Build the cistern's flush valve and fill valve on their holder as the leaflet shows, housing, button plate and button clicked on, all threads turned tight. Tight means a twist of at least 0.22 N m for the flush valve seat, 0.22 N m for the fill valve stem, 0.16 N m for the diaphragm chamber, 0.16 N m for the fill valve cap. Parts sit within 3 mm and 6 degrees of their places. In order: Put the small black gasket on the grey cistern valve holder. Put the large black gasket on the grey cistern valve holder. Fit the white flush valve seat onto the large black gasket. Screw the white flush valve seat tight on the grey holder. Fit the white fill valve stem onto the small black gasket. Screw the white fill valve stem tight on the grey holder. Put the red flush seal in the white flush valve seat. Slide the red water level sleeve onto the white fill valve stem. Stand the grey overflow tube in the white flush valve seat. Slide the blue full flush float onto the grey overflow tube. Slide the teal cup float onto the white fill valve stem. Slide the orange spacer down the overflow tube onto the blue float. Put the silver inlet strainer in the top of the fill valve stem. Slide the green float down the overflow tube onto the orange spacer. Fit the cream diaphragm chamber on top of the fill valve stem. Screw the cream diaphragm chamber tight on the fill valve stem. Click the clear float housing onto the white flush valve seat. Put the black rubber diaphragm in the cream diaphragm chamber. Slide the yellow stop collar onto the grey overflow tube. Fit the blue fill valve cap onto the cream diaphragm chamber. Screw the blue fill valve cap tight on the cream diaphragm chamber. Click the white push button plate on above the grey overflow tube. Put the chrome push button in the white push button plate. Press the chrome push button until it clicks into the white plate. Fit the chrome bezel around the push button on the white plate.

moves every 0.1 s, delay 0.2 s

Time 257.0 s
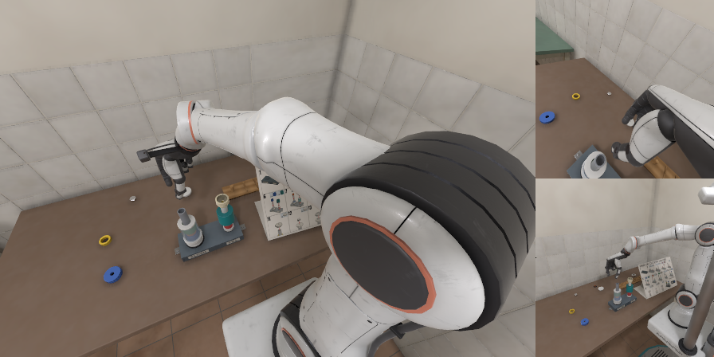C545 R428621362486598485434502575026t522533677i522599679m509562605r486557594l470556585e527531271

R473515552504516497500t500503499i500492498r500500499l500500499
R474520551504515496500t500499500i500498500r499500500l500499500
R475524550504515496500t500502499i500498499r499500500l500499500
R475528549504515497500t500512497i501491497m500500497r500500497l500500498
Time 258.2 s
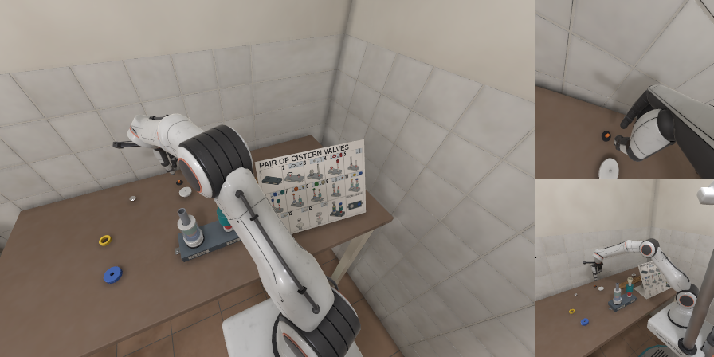C545 R400658420498600497491502600009t522545676i522588678m509562605r486557594l470555584e480560319

R500519500
hold
hold
hold
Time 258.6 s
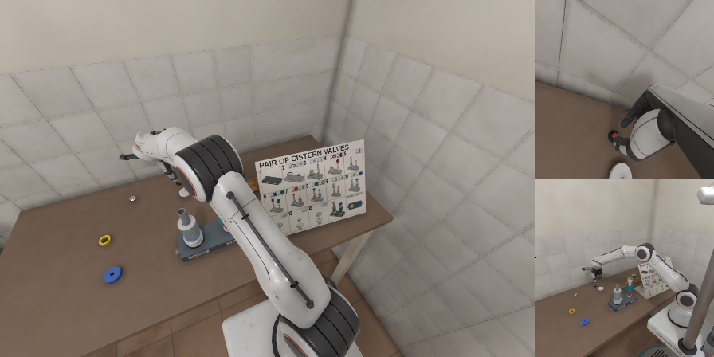C545 R398670422499600499494501600010t522544676i522589678m509562606r486557594l470555585e475567322

hold
R502509499500501500500
R502518499
R502519499500501500500
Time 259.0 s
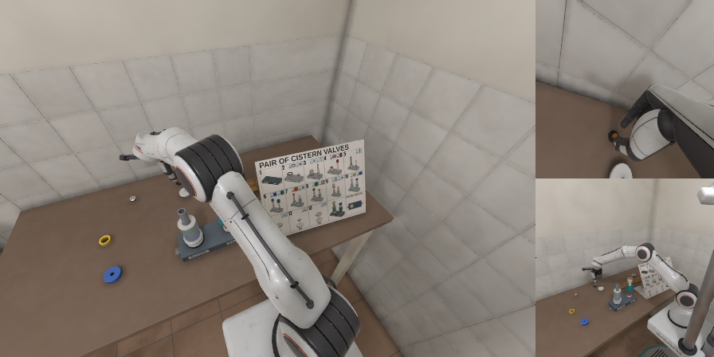C545 R398670422499600500495500600010t522544676i522589678m509562606r486557594l470555585e475567322

R502512500m499500500r499500500
R501504499
R501501499i501501500
hold
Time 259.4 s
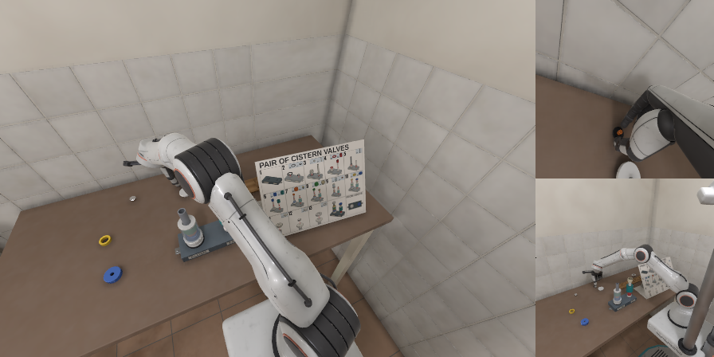C545 R399677422499600499496501600011t521544677i522589678m509562606r486557594l470555585e473570324

Rt500503500i501498500
Rt500505500i500496500
hold
Rt500504500i500496500
Rt499504500i500496500
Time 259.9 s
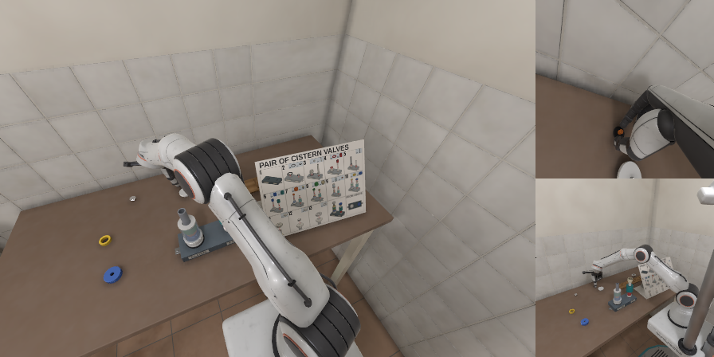C545 R399677422499600499496501600007t522546677i523587678m508562606r485557594l470555585e473570324

Rt499504500i500496500
Rt500505500i500495500
Rt500505500i500495500
Rt501500500i500494500
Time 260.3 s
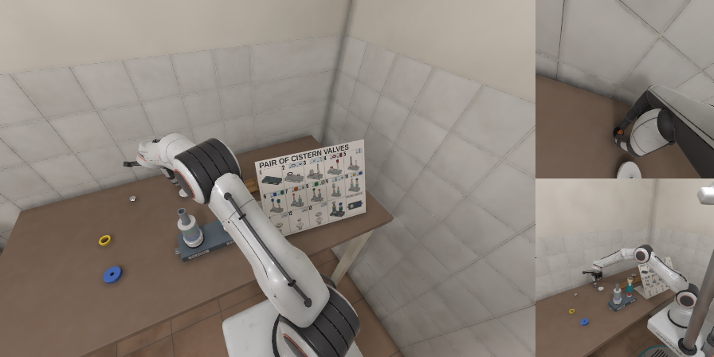C545 R399677422499600499496500600001t521551677i523583678m508562606r485557594l470555585e473570324

Rt500502499i500498499
Rt501507498i501495498m501500498r500501498l500500498
Rt501508498i501495498m501499495r500500496l501500496
Rr500500496l501501496
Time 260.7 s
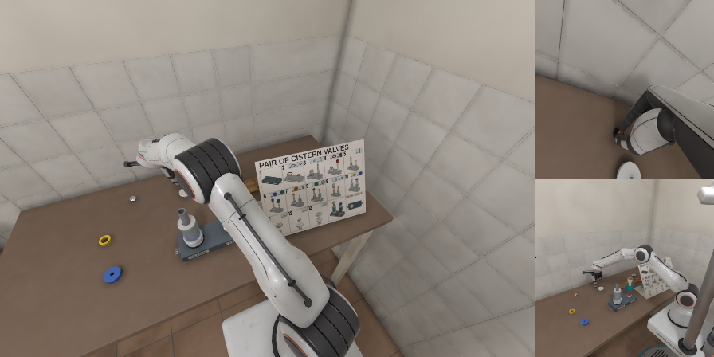C545 R399677422499600500496500600000t521551677i523579679m508562606r485557594l470555585e473570324

Rt500506498m500500495r500500496l501501496
Rm500500495r500501496l501501496
Rr500501496
Rm500501496r500501497l500501498
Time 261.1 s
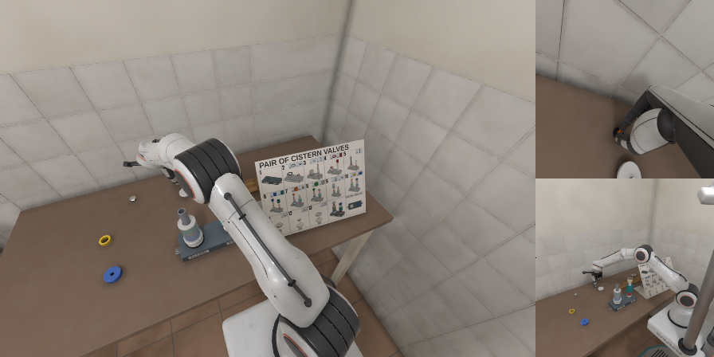C545 R399677422499600500496500600000t521553677i523580678m509562600r486557589l470556580e473570324

R502497499
R502484499r500502498l500501499
R503468498500501500500
R511453491501502500500
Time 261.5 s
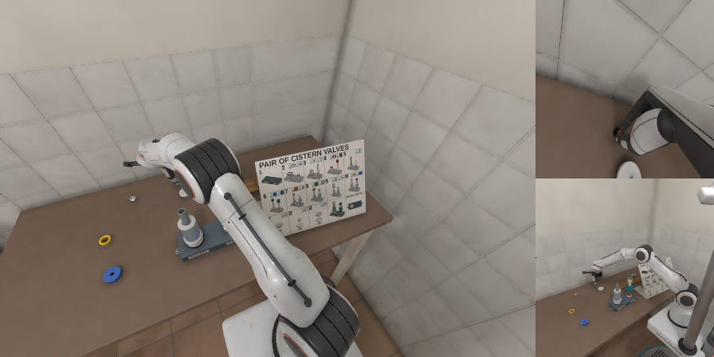C545 R399677422499600499496501600000t521553676i523579678m509563595r486558585l469557577e473570324

R520448481500503500500
R528450473500505500500
R533456468499505500500
R537462465499505499500
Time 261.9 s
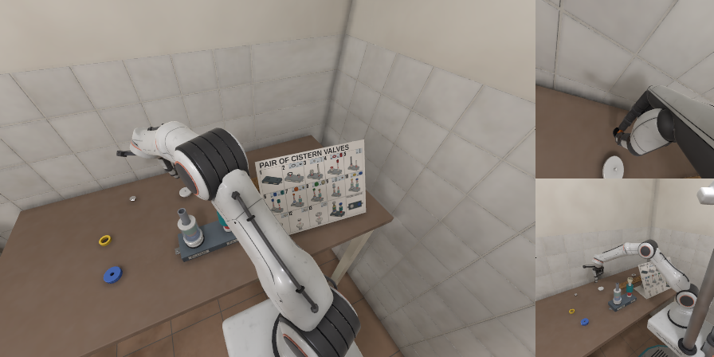C545 R403660418499600500499500600000t521553676i523579678m509563595r486559584l469558576e479559317

R540464463499506499500
R541467461499506499500
R542469460498505499500
R542472460498505499500
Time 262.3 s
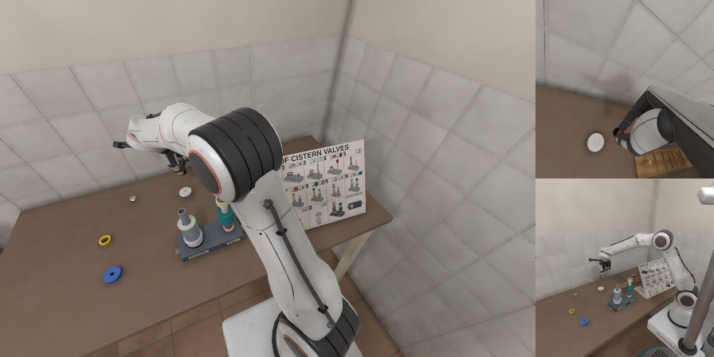C545 R418643404498600501507499600000t521553676i523579678m509563595r486559584l469558576e493543303

R543474459499506499500
R543476458499506499500
R543478458498506498500
R545480457498506498500
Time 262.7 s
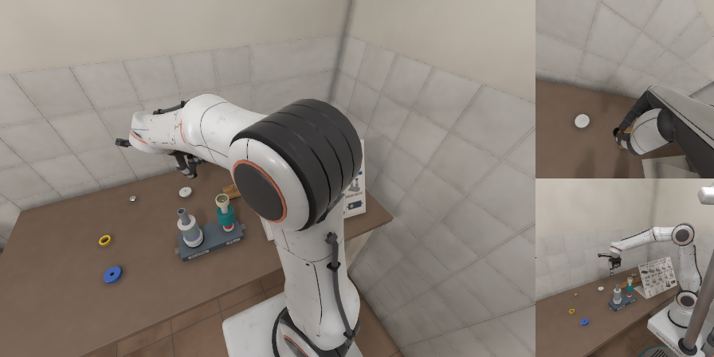C545 R436631387497600502515499599000t521553676i523579678m509563595r486559584l469558576e510534287

R544483458498506499500
R541488461498506499500
R536494466498506499500
R524505478498504499500
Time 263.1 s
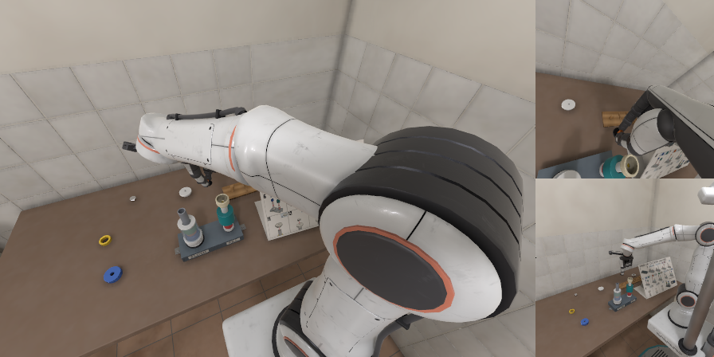C545 R454623369497600502524499597000t521553676i523579678m509563595r486559584l469558576e529531270

R513514489498503498500
R505512496
R501505499499500499500
hold
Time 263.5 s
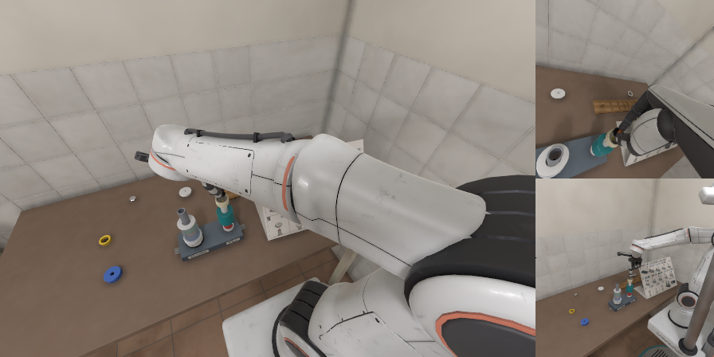C545 R465624359497600501530499595000t521553676i523579678m509563595r486559584l469558576e539533262

hold
R501499500
hold
R500500500
R499502501
